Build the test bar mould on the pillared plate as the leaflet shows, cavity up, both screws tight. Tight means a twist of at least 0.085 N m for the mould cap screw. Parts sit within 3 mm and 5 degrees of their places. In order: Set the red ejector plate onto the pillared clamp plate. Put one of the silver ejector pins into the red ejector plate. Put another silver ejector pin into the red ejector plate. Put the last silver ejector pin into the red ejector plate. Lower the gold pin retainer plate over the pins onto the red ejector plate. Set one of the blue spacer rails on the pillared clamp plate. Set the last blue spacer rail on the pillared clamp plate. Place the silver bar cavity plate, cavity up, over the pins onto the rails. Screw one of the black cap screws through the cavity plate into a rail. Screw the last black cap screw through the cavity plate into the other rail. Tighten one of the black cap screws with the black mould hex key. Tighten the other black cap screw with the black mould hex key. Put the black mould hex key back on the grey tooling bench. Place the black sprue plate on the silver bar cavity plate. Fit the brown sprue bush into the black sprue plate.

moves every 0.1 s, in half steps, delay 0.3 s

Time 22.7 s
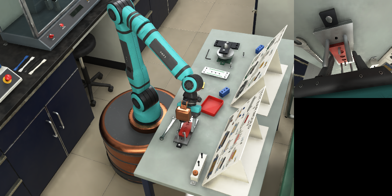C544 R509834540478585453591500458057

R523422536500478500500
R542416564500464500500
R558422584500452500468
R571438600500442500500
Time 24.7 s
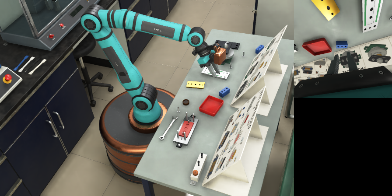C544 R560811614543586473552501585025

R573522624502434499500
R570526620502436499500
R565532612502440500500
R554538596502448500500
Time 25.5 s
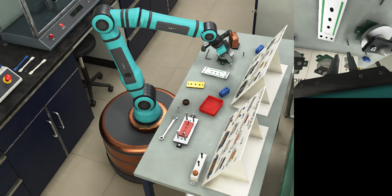C544 R581820651549587505487501599025

hold
hold
R498498500
hold
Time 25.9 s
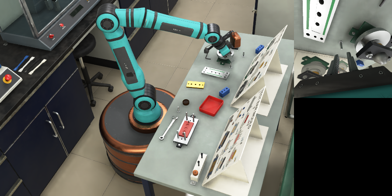C544 R584824655548587509480501598025

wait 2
R498506500
R500514498
R500526498502500498500
R500532498
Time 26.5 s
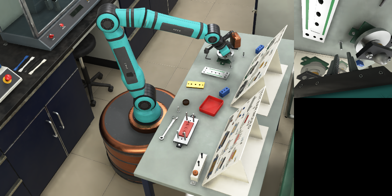C544 R584824655549587510480500598025

R498534498
R498532500
R498524500
R498516500
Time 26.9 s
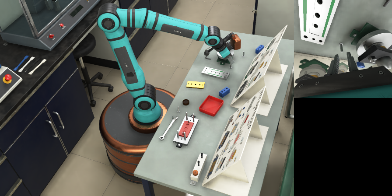C544 R584828654549587510480500598025

hold
hold
hold
R498498502500498500475
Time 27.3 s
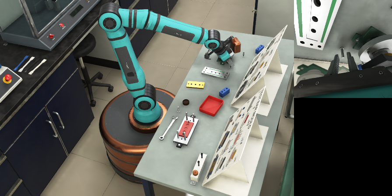C544 R584833654549587511480499598025

hold
hold
hold
hold
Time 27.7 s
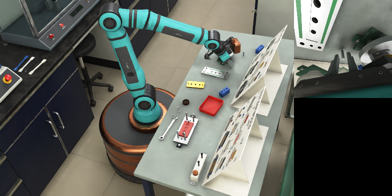C544 R584833654549587511480499598007

hold
R498486500
R497470495500504500500
R486446479500512500500
R474430458500522500500
R456426431498536498500
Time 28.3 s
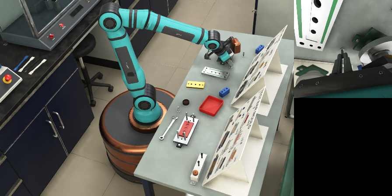C544 R584832654549587511479499598006

R444432408498546500500
R435444395498554500500
R430452387498558500500
R428462385498562500500
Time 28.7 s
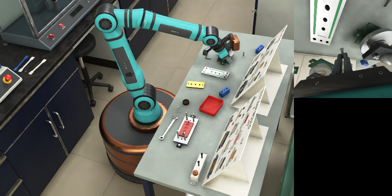C544 R580822647550586504493499600006

R426468384498562500500
R426474383498562500500
R425478383498562501500
R423480382498562501500
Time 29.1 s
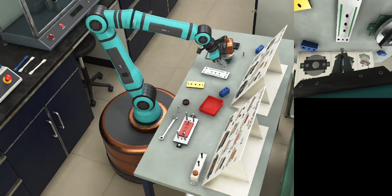C544 R569814628549586488525499597006

R423484382498562501500
R423486383498562501500
R423490383498564501500
R420492383499564501500
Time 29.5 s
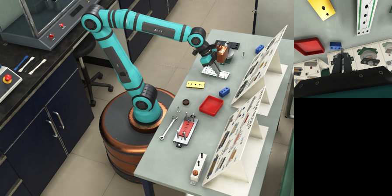C544 R557811609542586473556499583006

R420494384499564501500
R420496384497562500500
R419500386497562501500
R419502387497562501500
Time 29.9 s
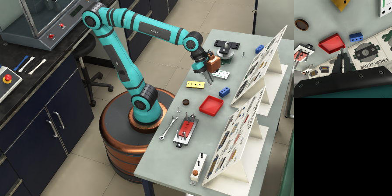C544 R544809590530587460581499558006

R419506388499562502500
R421510388499562502500
R419514387500562502500
R421520390498562502500
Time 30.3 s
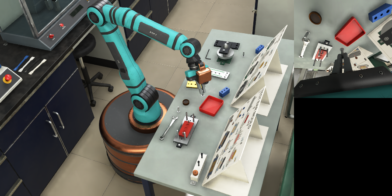C544 R531809571515586452596498527006

R422524392498562502500
R424534397498558500500
R430544406500554500500
R443552424500544500500
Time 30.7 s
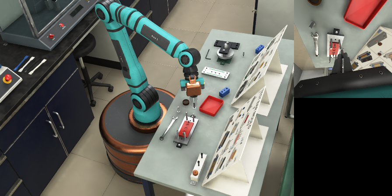C544 R518812553497587450600499492006

R459556445499532502500
R476550468499520503500
R488540486
R494524496
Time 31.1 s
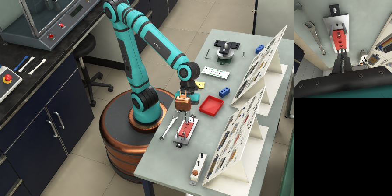C544 R508819538483587453593498464006

hold
hold
hold
hold
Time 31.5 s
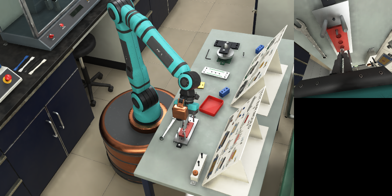C544 R506826535479586454591499458006

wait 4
R502498499
R504498498501500502500
R504500498
R503504501
R499508503
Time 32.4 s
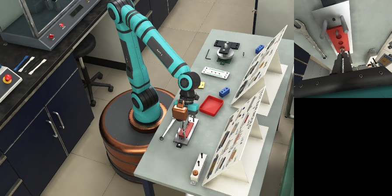C544 R506826535480586454591499458006

R499510503
R498508501
R498508501
hold
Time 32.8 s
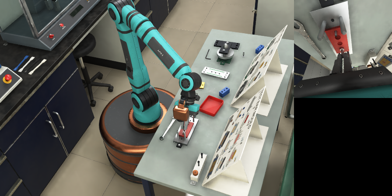C544 R506827535479586454591500458006

hold
hold
hold
R501500502500500500512
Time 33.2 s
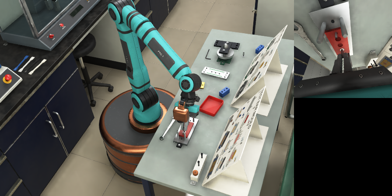C544 R506828535479586454591500458006

hold
hold
R498498501
hold
hold
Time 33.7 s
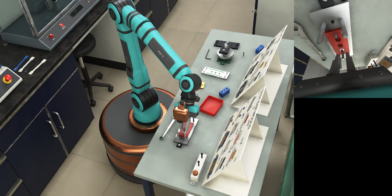C544 R506829535479586454591500458018

R498484501
R500468504
R509450515500498500500
R522442534500496500500
R545440565500492500500
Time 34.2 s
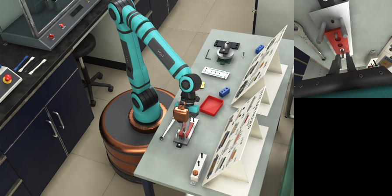C544 R506827535479586454591500458018

R565446596500488500506
R580454618500484500500
R587464630500484500500
R591470634500484500500
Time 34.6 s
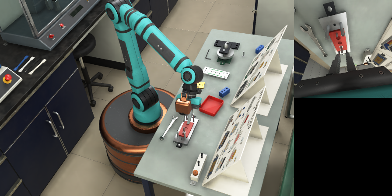C544 R512818543480586454592500461024

R592476637501484497500
R593482637501482497500
R594486638501482497500
R596488639502482499500
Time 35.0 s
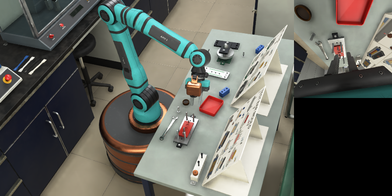C544 R527812564484586451595500470024

R596490638502484499500
R596494640502484500500
R595496640502484500500
R595498639502482500500
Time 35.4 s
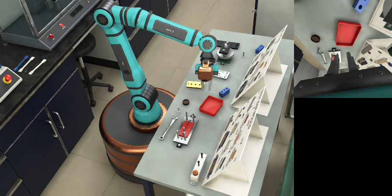C544 R543810587489586450598500480024

R594500639502482500500
R596502640502482500500
R596504640502482498500
R594506640502484500500
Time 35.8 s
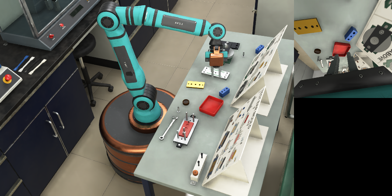C544 R558810609494586449599500489024

R595508638500484500500
R595510638500484500500
R596514638500482498500
R595518639502482498500
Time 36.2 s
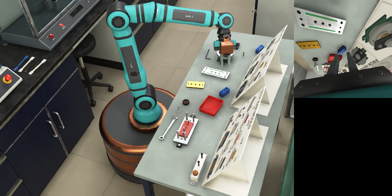C544 R574810632499586449600500498024

R592522637502482498500
R589528631502484500500
R584532623502486500500
R572538604500488500500
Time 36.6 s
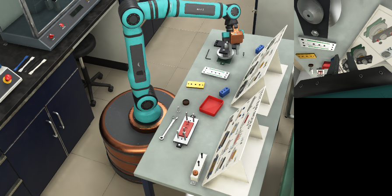C544 R590813654504586448600500508024

R556540582500490498500
R535538553500492498500
R520530529
R508520513
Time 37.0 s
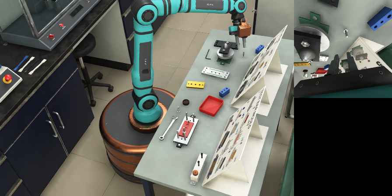C544 R602819672508586449599500515024

R501508504
hold
hold
hold
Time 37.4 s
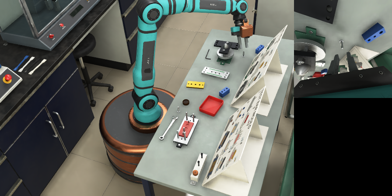C544 R605823676509586449598500517024

hold
hold
hold
hold
R496496499
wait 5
R498506498
R498514498
R501526496502500500500
R501534496
R500536498
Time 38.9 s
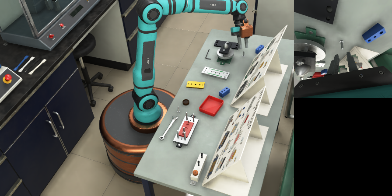C544 R605824676509586449598500517024

R498534500
R498526500
R498518500
hold
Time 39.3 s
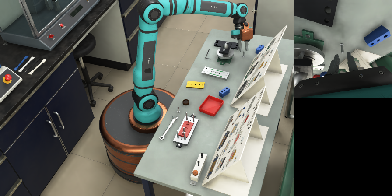C544 R605830676509586450598500517024

hold
hold
R498498500500500500476
hold
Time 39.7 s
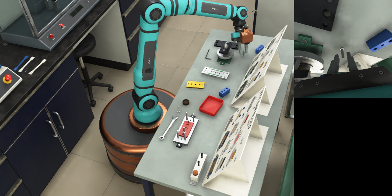C544 R605833676509586450598500517024

hold
hold
hold
hold
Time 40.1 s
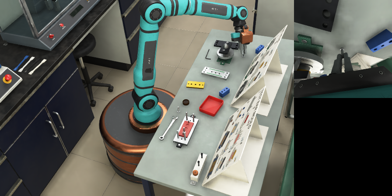C544 R605833676509586450598500517007

R496482499
R491466492500502500500
R475446471500504500500
R455436441500508500500
R432434409500512500500
R415436385500516500500
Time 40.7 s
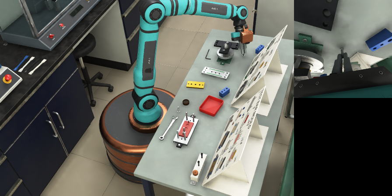C544 R605830675509586450599500517006

R405444372498516500500
R401450366498518500500
R398456362498518500500
R397462363498518500500
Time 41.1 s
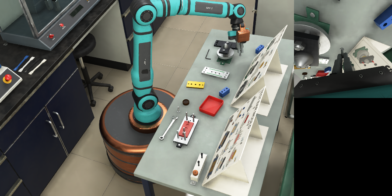C544 R594820660505586450599500510006

R396466361498518500500
R396470360498518500500
R395474359498518500500
R397476359498518500500
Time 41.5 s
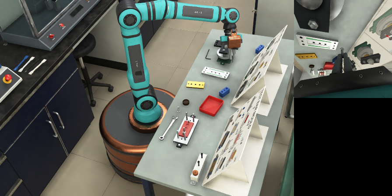C544 R578813638501586449600500501006

R396480360498518500500
R396482360498520500500
R394486359498520502500
R396488359498518500500
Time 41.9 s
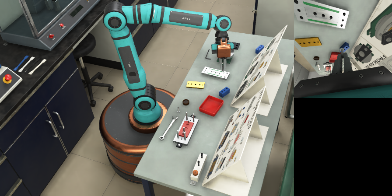C544 R562810615496586450600500491006

R397494359498518500500
R395498359498518500500
R396502359498518500500
R395506359498518500500
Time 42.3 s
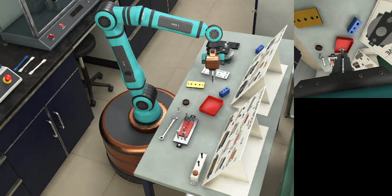C544 R545808592490586451598500480006

R395514359498518501500
R398524361496518501500
R402538368496518501500
R410552379496516501500
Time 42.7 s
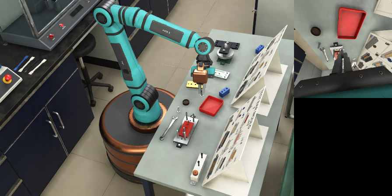C544 R528808569486587452595499470006

R429564403498514501500
R450568430
R472560460498506501500
R485548481
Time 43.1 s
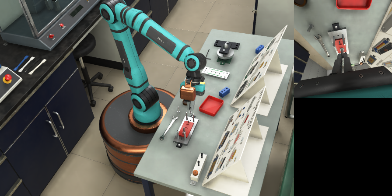C544 R513815547481586453592499461006

hold
R497512499
hold
hold
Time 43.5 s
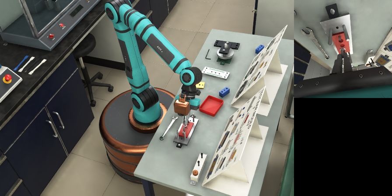C544 R508825540479586453591500458006

hold
hold
hold
hold
hold
